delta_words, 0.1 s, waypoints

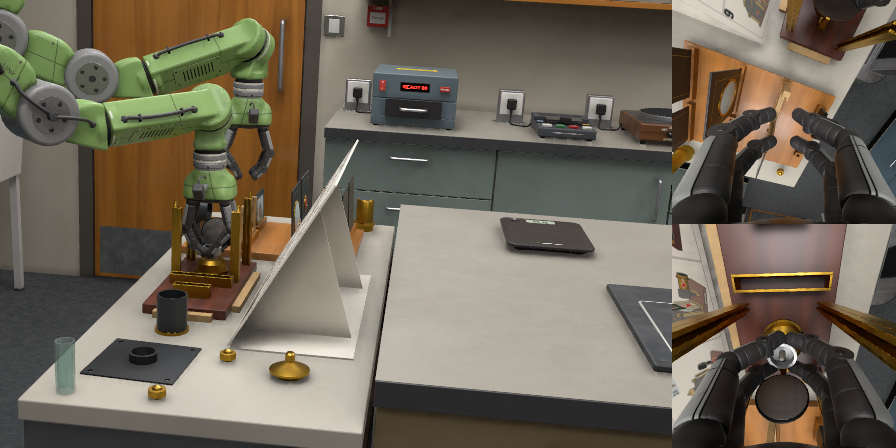R -202 479 1639, 3 100 1, -99 3 10, 0, tips 21 -5 144, 18 9 145, -18 11 146, -18 -14 146. L -160 373 1833, 0 100 0, -98 0 -20, 17, tips 18 16 147, 18 -16 147, -18 -16 147, -18 15 146. Base. Camera 543, 1 25 97, 100 -6 0

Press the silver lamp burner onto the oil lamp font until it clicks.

R left 1 down 6 near 1t498511495i500481491m500479490r500522490 L right 0 tipaway 0 open 1t500501499i500499500m500500500r500500500 B500500500
